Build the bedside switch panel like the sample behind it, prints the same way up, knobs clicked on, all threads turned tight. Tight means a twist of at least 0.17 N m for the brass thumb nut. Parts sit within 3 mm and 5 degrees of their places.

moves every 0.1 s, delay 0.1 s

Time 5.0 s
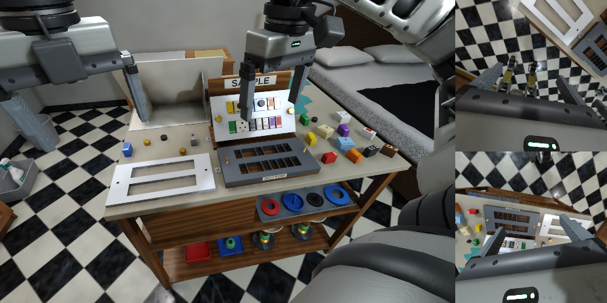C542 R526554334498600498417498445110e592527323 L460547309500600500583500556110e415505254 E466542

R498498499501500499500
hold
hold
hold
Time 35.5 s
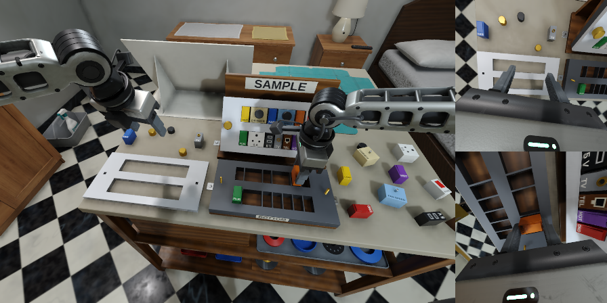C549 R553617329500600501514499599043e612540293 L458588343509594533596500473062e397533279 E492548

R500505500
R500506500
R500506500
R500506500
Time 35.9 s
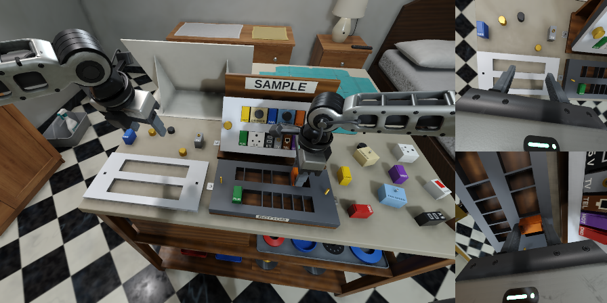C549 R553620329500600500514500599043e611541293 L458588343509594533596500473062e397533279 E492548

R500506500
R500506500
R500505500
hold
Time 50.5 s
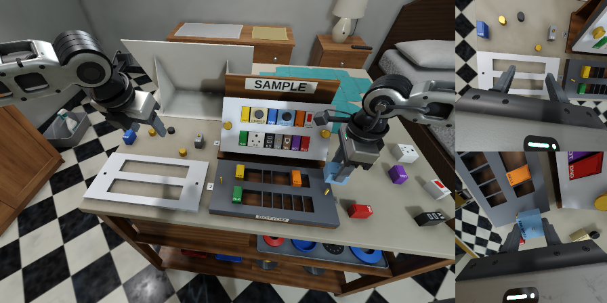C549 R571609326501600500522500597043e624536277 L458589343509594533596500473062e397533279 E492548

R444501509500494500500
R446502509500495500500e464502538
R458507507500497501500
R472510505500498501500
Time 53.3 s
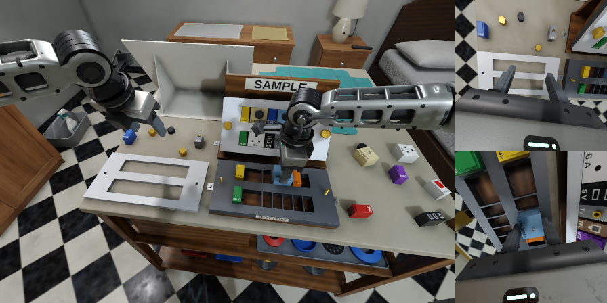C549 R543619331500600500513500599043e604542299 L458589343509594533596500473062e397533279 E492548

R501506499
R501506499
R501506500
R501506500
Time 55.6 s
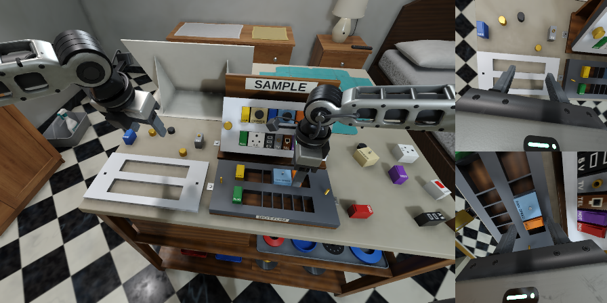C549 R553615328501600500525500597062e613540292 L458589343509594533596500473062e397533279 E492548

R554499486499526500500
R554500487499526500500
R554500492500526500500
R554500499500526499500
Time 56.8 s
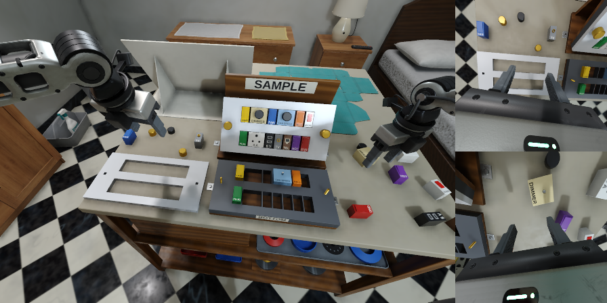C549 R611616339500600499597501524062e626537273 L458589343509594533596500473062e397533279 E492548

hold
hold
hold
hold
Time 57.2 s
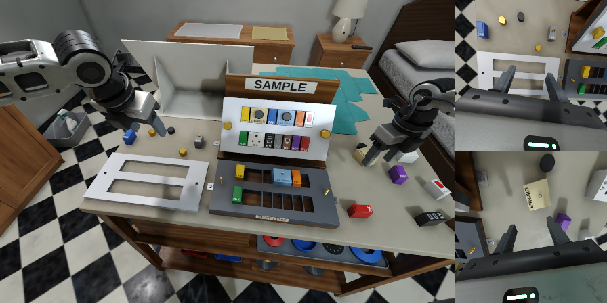C549 R611617340500600500598500522062e626538274 L458589343509594533596500473062e397533279 E492548

hold
R499500500
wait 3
R501494505
R503489512500499500500
R505491523500498500500
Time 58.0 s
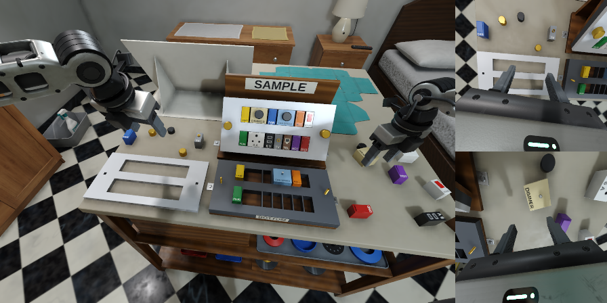C549 R611616340500600500598500522062e626538274 L458589343509594533596500473062e397533279 E492548

R507498530500497499500
R506506526
R504510516500498500500
R503508507
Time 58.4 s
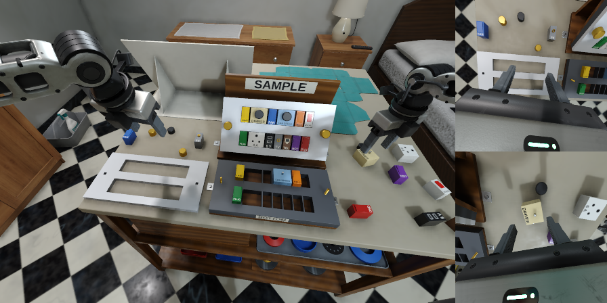C549 R614615351500600500597500525062e621539282 L458589343509594533596500473062e397533279 E492548

hold
hold
hold
R500509500500501500500
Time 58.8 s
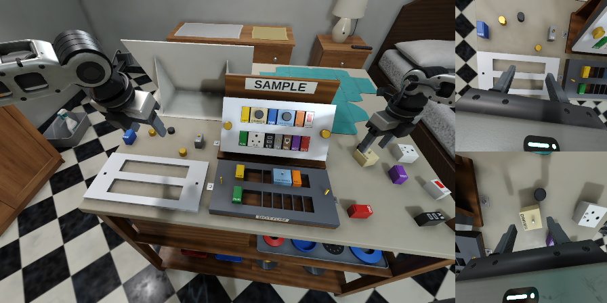C549 R614617353500600500596500526062e619540284 L458589343509594533596500473062e397533279 E492548

R500518500500502500500
R500521500
R501517500
R500509500
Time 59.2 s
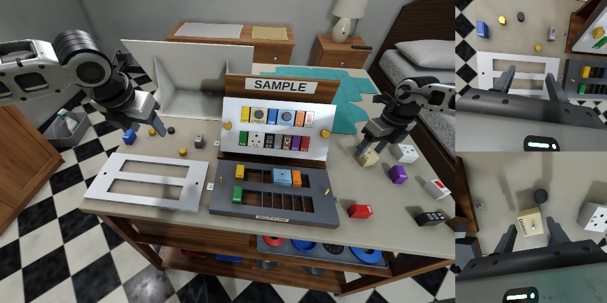C549 R614624353500600500597500525062e618542286 L458589343509594533596500473062e397533279 E492548

R500503500
hold
hold
R500500500500500500460
R500500500500500500460
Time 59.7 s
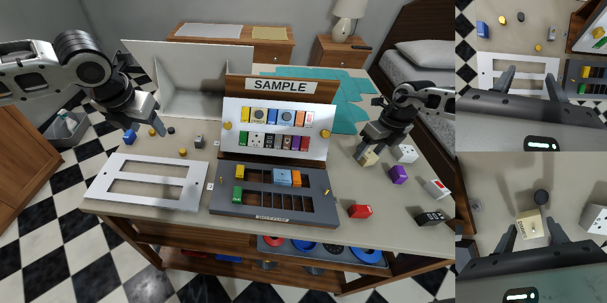C549 R614625353500600500597500525057e617543286 L458589343509594533596500473062e397533279 E492548

R500500500500500500460
R500500500500500500490
R499493499500500500490
R498481498500500500490
R493469492501496500500
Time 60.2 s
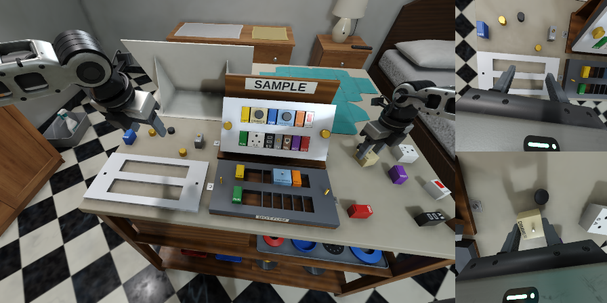C549 R614625352500600500597500525043e618543286 L458589343509594533596500473062e397533279 E492548

R483463481500489500500
R474468470500483500500
R466481463500481500500
R460492462499481500500
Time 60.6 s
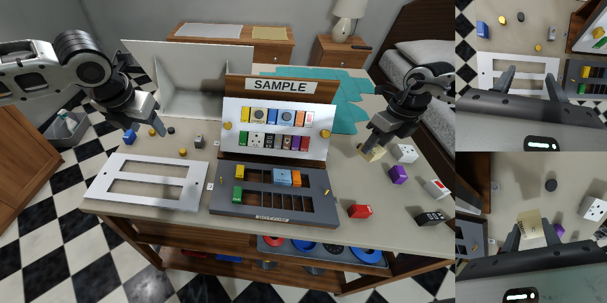C549 R608611345500600501592499538043e624537277 L458589343509594533596500473062e397533279 E492548

R454498466499481500500
R449500474499480501500e499498503
R446501482499480501500e493499514
R443500491500481501500e486501525
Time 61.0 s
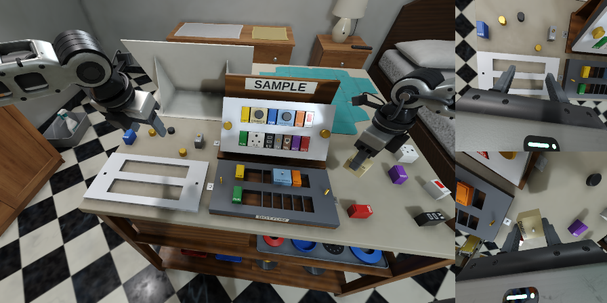C549 R589609331501600501578499563043e627536272 L458589343509594533596500473062e397533279 E492548

R443500498500481500500e480501533
R443500502500481500500
R442500504500480500500
R442500504500480501500
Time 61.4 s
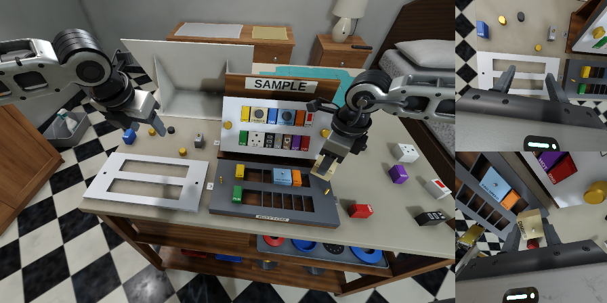C549 R565608330500600500557499582043e619536285 L458588343509594533596500473062e397533279 E492548

R443500505500481501500
R443501505500481500500
R443502505500481500500
R450505504500484501500
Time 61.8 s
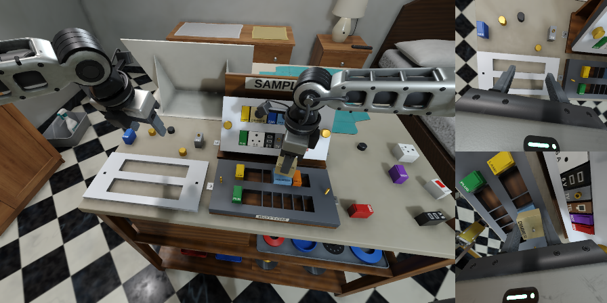C549 R540609332500600500531500595043e603538300 L458588343509594533596500473062e397533279 E492548

R463509503500488501500
R479509502501493500500
R491505500
hold
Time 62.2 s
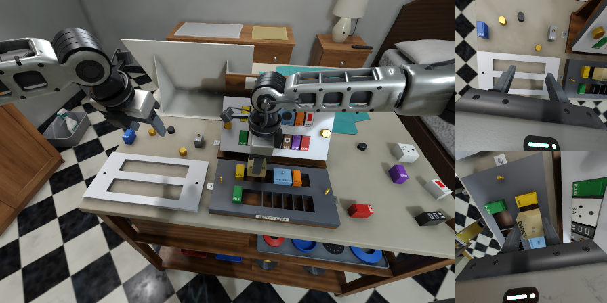C549 R524612333500600500513500599043e590541308 L458588343509594533596500473062e397533279 E492548

hold
hold
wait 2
R501499501
hold
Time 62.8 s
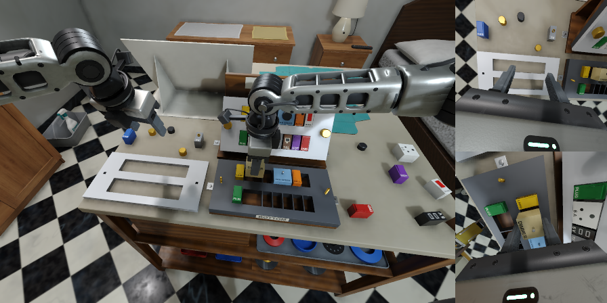C549 R524612333500600501513499599043e589541308 L458588343509594533596500473062e397533279 E492548

hold
hold
R501501500
R501504500
R500506500
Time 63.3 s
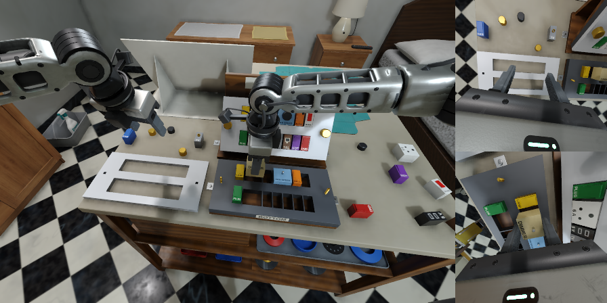C549 R524612333500600501513499599043e590541308 L458588343509594533596500473062e397533279 E492548

R500506500
R500506500
R500506500
R500506500
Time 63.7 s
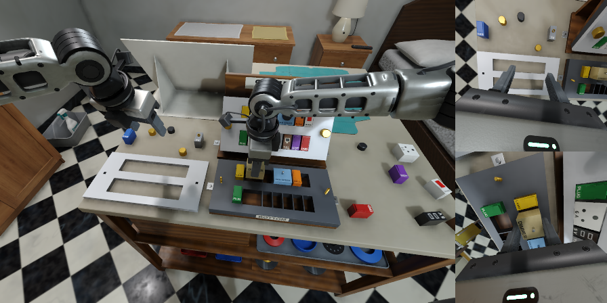C549 R524615333500600501513499599043e589542308 L458588343509594533596500473062e397533279 E492548

R500506500
R500506500
R500505500
R500505500e500498500
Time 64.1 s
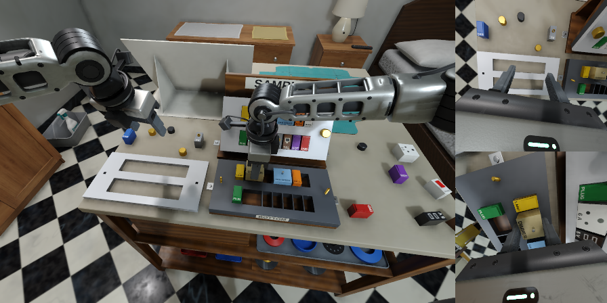C549 R524617333500600501513499599043e589543308 L458588343509594533596500473062e397533279 E492548

R500506500
R501508500500500500500
R501507500
R501506500
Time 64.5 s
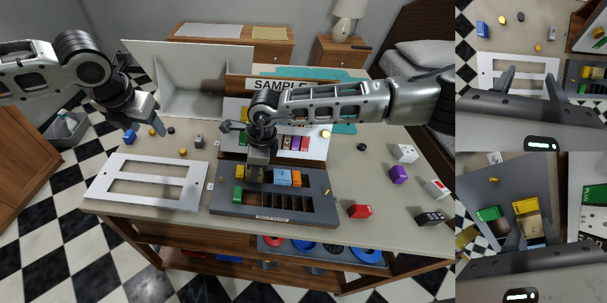C549 R524620333499600501513500599043e588544308 L458589343509594533596500473062e397533279 E492548

R501506500
R501506500
R501505500
hold
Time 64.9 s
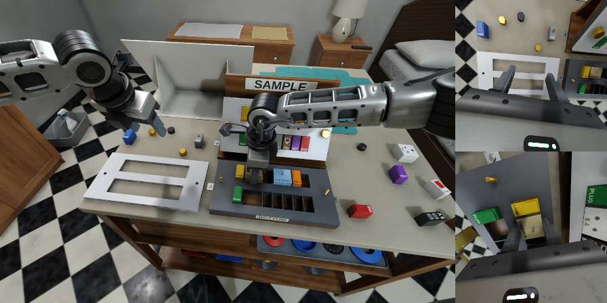C549 R524623333499600501513500599043e588545308 L458589343509594533596500473062e397533279 E492548

hold
R500500500
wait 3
R500500500500500500519
hold
hold
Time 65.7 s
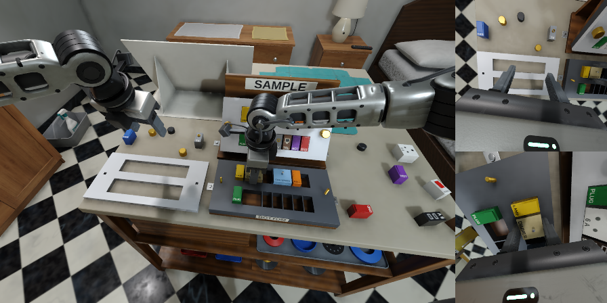C549 R524623333500600501513500599045e588546308 L458589343509594533596500473062e397533279 E492548

hold
R502496499
R508486497
R519478494
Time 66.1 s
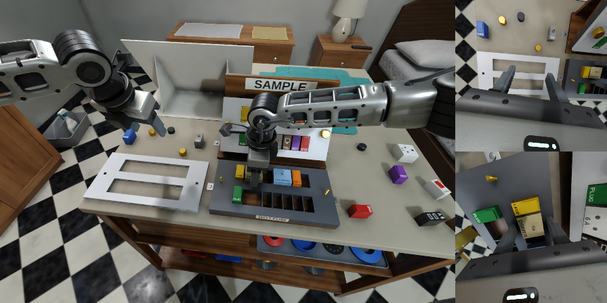C549 R524622333500600500513500599062e588545308 L458589343509594533596500473062e397533279 E492548

R537479488
R550485484500501500500
R556493481
R557498481
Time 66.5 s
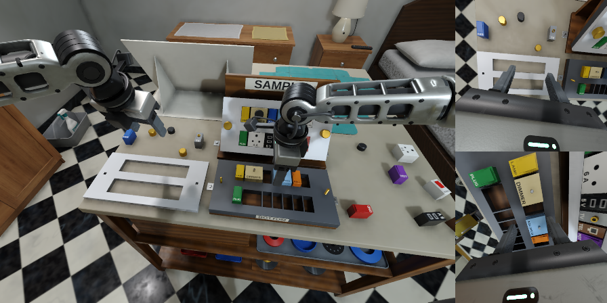C549 R541614328499600501514499599062e602540301 L458589343509594533596500473062e397533279 E492548

R558500483499501499500
R559500486
R560500492
R560500499
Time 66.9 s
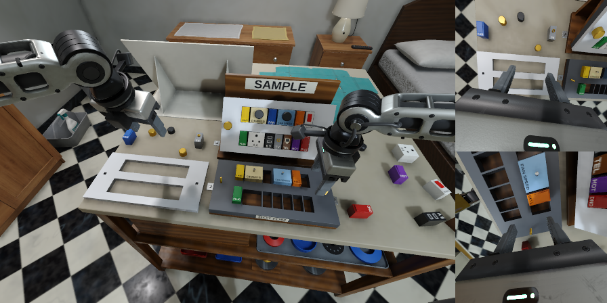C549 R566614321500600500515500599062e620538283 L458589343509594533596500473062e397533279 E492548

R560500506500501500500
R559501510
R558501515
R558500518499501499500
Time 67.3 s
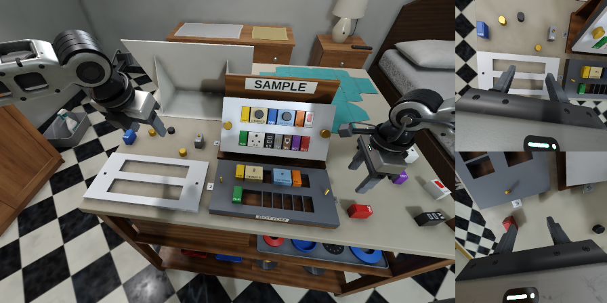C549 R591614323499600500516500599062e629537267 L458589343509594533596500473062e397533279 E492548

R558499518
R558500518500501500500
R557502518
R552506516e498499509
